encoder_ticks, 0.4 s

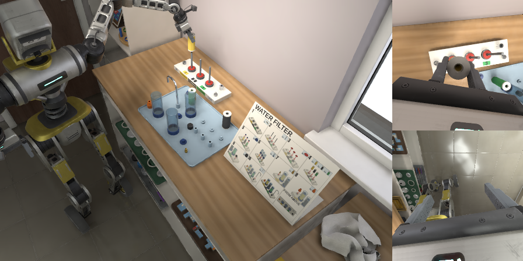R joints -12 112 32 132 -61 89 -129, 288 -283 298, 0 0 -100, 0 -100 0, 110. L joints 55 130 -78 82 -70 53 11, 134 759 247, 23 35 -91, 84 -55 0, 38. Torso joints 453. Base. Camera 1129 -305 1111, -45 50 -74, 74 67 0
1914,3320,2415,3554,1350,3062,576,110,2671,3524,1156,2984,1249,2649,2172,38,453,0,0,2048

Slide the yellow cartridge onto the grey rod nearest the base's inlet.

1914,3320,2415,3554,1349,3062,576,110,2676,3520,1141,2979,1249,2638,2167,29,453,0,0,2048
